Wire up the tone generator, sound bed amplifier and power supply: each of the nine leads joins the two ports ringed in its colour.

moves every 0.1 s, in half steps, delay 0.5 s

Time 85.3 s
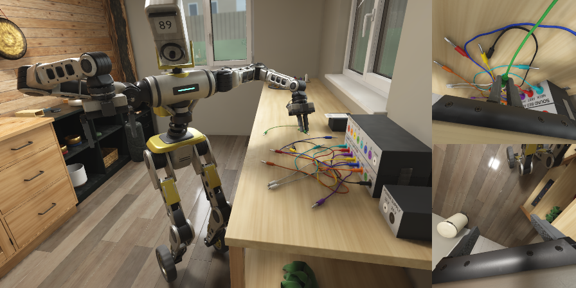C523 R421563421500600500585500552110e356519451 L601603517510589455597500523012e560543603

L509504370501440498500e536500349
L498506371499440497500e518502341
L488512373501438498500e498504332
L489514385501442498500
L495514405501452498500
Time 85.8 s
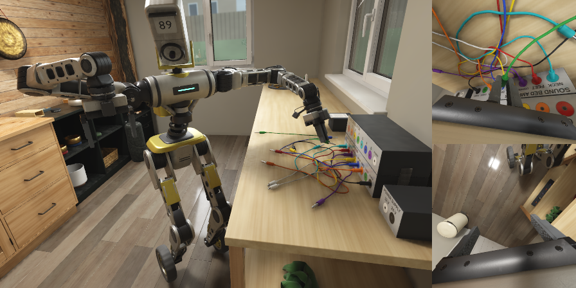C523 R421563421500600500585500552110e356519451 L608602484528589464578501563012e576545578

L501514435500466500500
L508512464500482500500
L510508487501492498500
hold
hold
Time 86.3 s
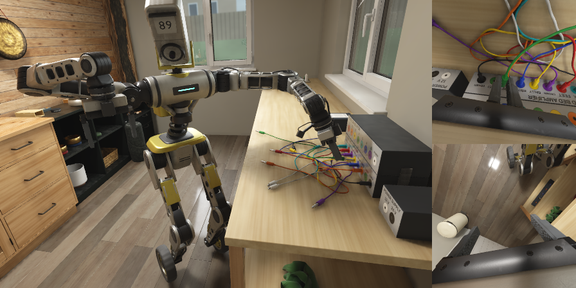C523 R421563421500600500585500552110e356519451 L606605450544588484534500594012e579546534

hold
hold
hold
hold
L502500501
hold
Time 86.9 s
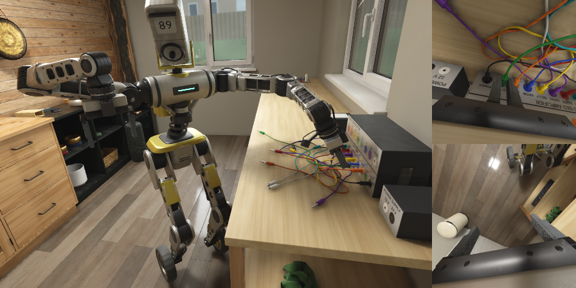C523 R421563421500600500585500552110e356519451 L607607443546588490522500598012e574548520

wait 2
L505520498
L512538497
L515546496498500499500
L513542495499498497500
L515526496
L518510495
L520502496
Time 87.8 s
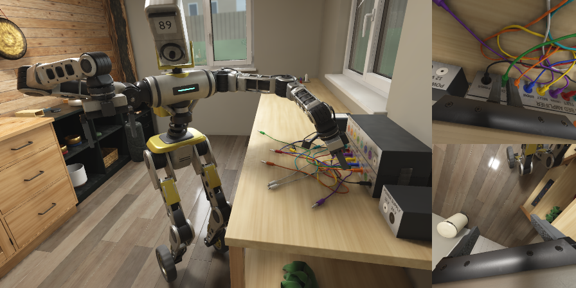C523 R421563421500600500585500552110e356519451 L608610443546588490522500598012e574549520

L519500498
hold
L503500499
hold
L500500500
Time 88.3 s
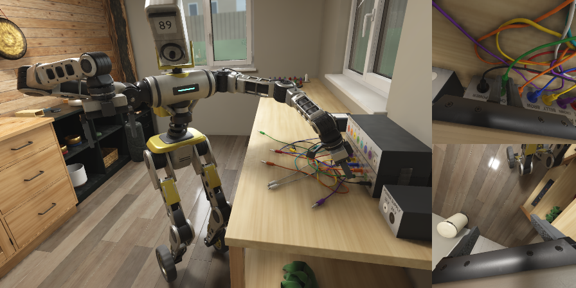C523 R421563421500600500585500552110e356519451 L613617442547588490521500598012e571554516

L503500499
L520500496
L535500492
L539498492
L536500493
L534500494
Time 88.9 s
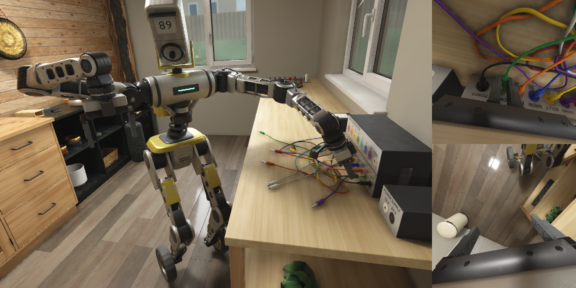C523 R421563421500600500585500552110e356519451 L615617441547588490521500598012e571554515

hold
hold
L504500500498500499500
L497500501
L495500502
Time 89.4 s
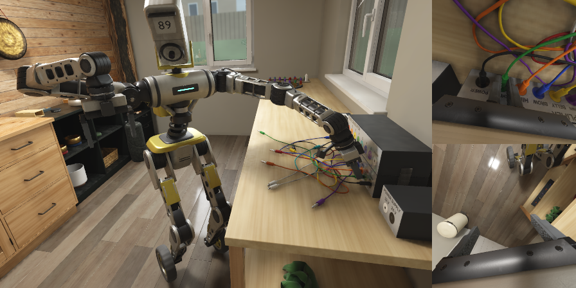C523 R420563421500600500585500552110e356519451 L620617440545589491521500598012e567555510

L495500502500500500500
hold
hold
L500500500500500500500
hold
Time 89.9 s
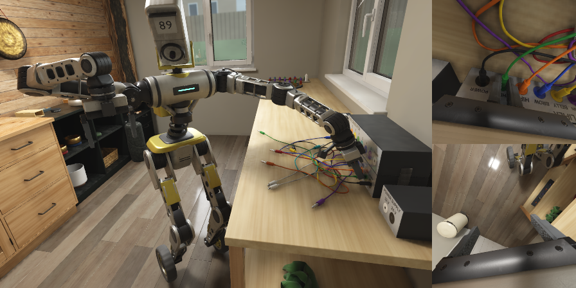C523 R421563421500600500585500552110e356519451 L621617440546588490521501598012e568555511

hold
hold
L499500502500500500516
hold
L500498500
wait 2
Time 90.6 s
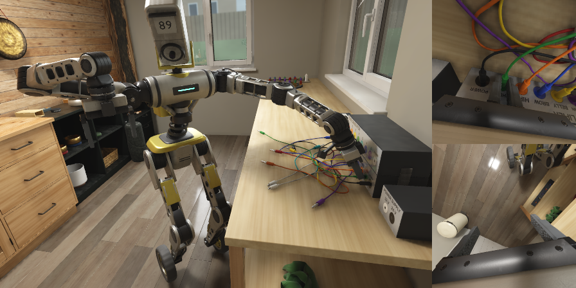C523 R421563421500600500585500552110e356519451 L621617440546588489521501598012e568555511

L495494502
L488484503502500501500
L480470510502498501500
L476456520502496501500
L476452542500492500500
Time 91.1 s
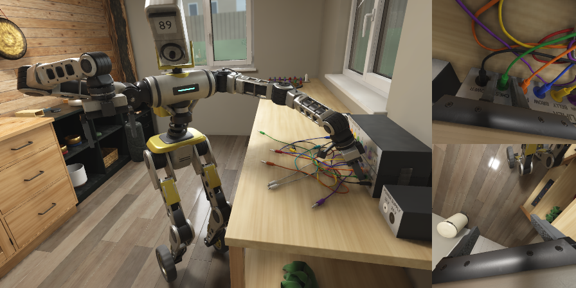C523 R421563421500600500585500552110e356519451 L621617440546588489521501598028e568555511

L478452567500486500500
L484460596500478500500
L488470616500472500500e531480600
L492480626500470500500e524484601
L493486631501468498500e515486606
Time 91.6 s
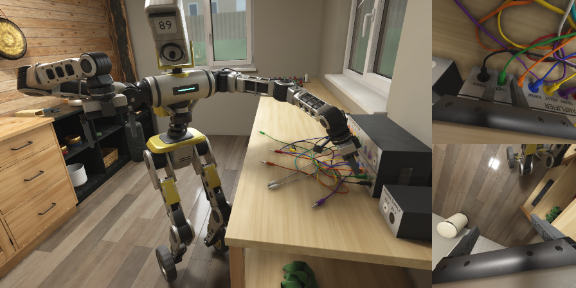C523 R421563421500600500585500552110e356519451 L616609443546589491519500598028e573550519

L492494633503468499500
L492500633502468501500
L492508633502468501500
L493514631501470498500
L493520616501474498500
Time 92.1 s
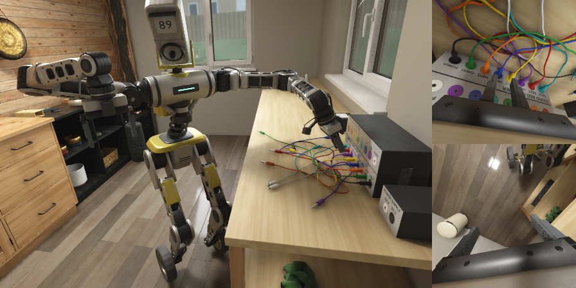C523 R421563421500600500585500552110e356519451 L613601472548588501497501600028e581545546

L493524591502478501500
L497524560502484501500
L498520534502492501500
L498512514500496500500
hold
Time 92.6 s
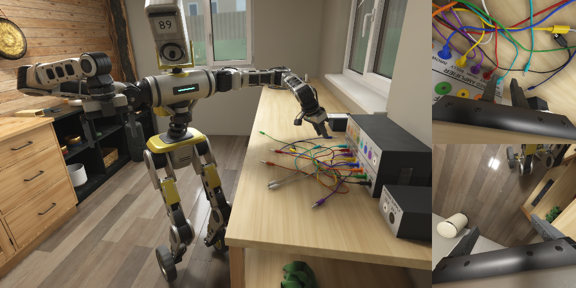C523 R421563421500600500585500552110e356519451 L611602507547587515469501595028e578545573

hold
hold
hold
hold
hold
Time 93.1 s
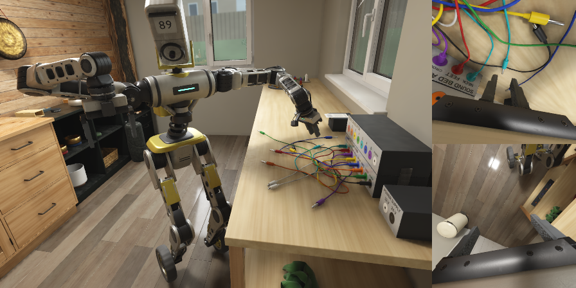C523 R421563421500600500585500552110e356519451 L610606519545587520460500592028e576545579

hold
L506516501503500497500
L514534504505500494500
L519548507505498489500
L519554507504498486500
L514550504504500491500
L507540503
L502528501
L500520500
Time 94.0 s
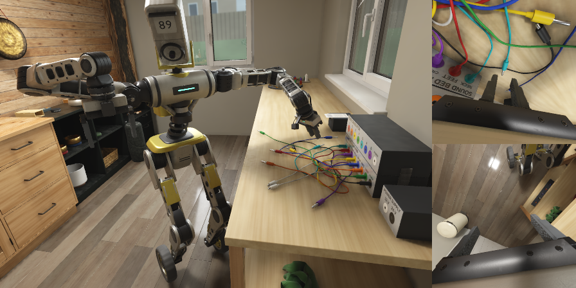C523 R421563421500600500585500552110e356519451 L612611519548585522459499591028e577547576

L500510500
hold
hold
hold
hold
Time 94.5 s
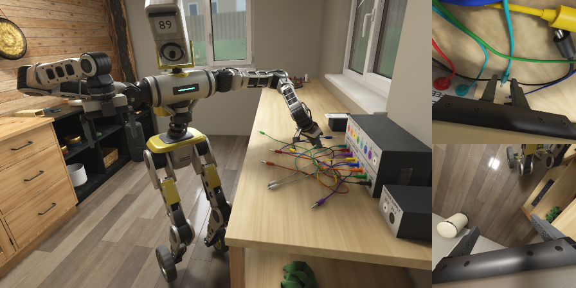C523 R421563421500600500585500552110e356519451 L614622520552582524459499591028e578549573

L500500500500500500472
hold
hold
hold
hold
hold
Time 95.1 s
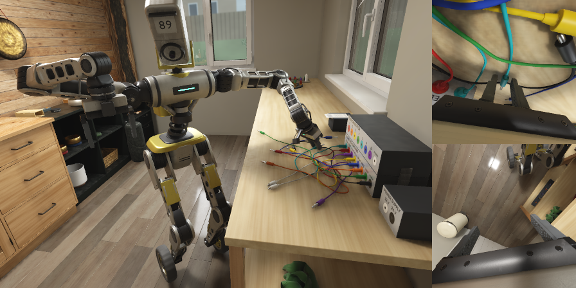C523 R421563421500600500585500552110e356519451 L614623520552582524459499591022e578550573

L498488499
L496474498
L496454498
L495436491
L494424475500506500500
L494420455499516502500e505482489
L493422429498524504500e512482470
L493424404498532504500e515484452
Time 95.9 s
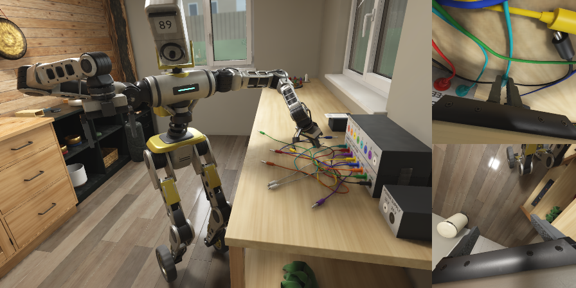C523 R421563421500600500585500552110e356519451 L614619520552582524459499591012e577548574

L495432387500538504500
L496440379499542506500
L496454375498544508500
L496466375499544506500
L500480390498538504500
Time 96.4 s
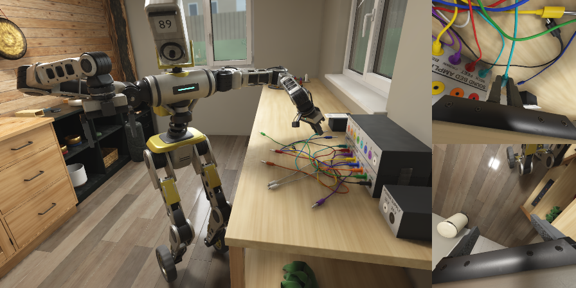C523 R421563421500600500585500552110e356519451 L612599508553583516472500596012e579544569

L506492415498528504500e497492444
L510502450498518504500e497492468
L509504476499508502500
L506504492
hold
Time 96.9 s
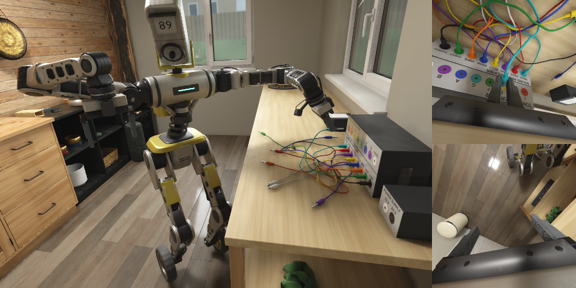C523 R421563421500600500585500552110e356519451 L610586475550586495511499599012e581542548

L500500500500500500500
hold
L502504501
L507520499499500497500
L513536500500500496500
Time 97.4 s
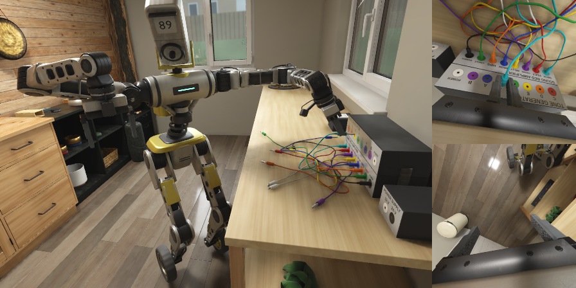C523 R421563421500600500585500552110e356519451 L612586465548587489522500598012e581541543

L516546499500498496500
L517542497498498495500
L519528498
L520510496
L520500496
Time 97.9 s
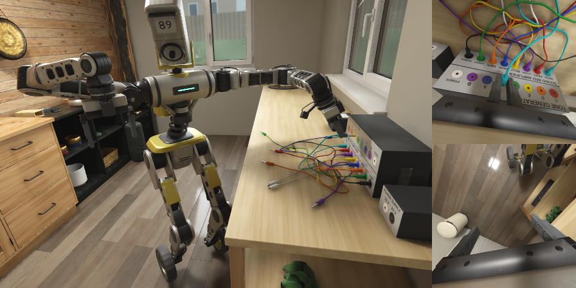C523 R421563421500600500585500552110e356519451 L613589464549587489522500597012e581542543

L516498494
L511500496
hold
hold
hold
